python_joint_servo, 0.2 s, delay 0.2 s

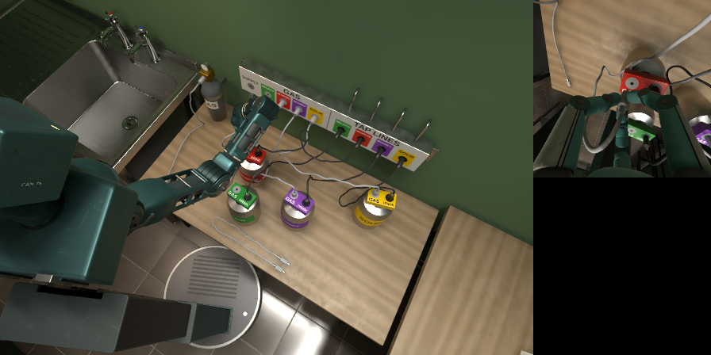R joints 33 37 76 50 -109 115, 517 -173 293, -5 17 -98, -60 -79 -10, 12, tips 0 -11 150, 15 8 150, -13 8 149. Torso joints 822. Base. Camera -80 -350 1293, 40 6 -91, 11 -99 -2
arm.servo_j([0.583, 0.641, 1.327, 0.871, -1.900, 2.011])
arm.gripper.move(0.012)
arm.move_thumb(0.000, -0.011, 0.150)
arm.move_index(0.015, 0.008, 0.150)
arm.move_middle(-0.013, 0.008, 0.149)
torso.move(0.822)
base.move(0.000, 0.000, 0.000)

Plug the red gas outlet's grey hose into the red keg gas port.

arm.servo_j([0.598, 0.662, 1.237, 0.858, -1.867, 2.029])
arm.gripper.move(0.021)
arm.move_thumb(-0.002, 0.016, 0.131)
arm.move_index(-0.013, -0.007, 0.130)
arm.move_middle(0.020, -0.018, 0.116)
